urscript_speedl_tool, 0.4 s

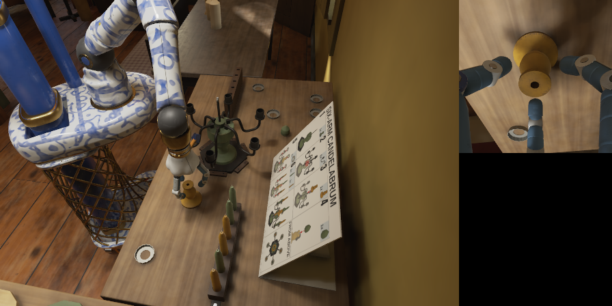R -162 713 551, -1 100 1, 63 1 -78, 57, tips 0 -36 147, 32 18 147, -32 18 146. Base. Camera 1551, -4 72 69, 100 5 0

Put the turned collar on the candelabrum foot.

speedl(in_tool([0.000, 0.000, 0.062, 0.00, 0.00, 0.00]), a=5)
rq_move(153)
set_thumb([0.000, 0.000, 0.000])
set_index([0.000, 0.000, 0.000])
set_middle([0.000, 0.000, 0.000])
set_base([0.000, 0.000, 0.000])
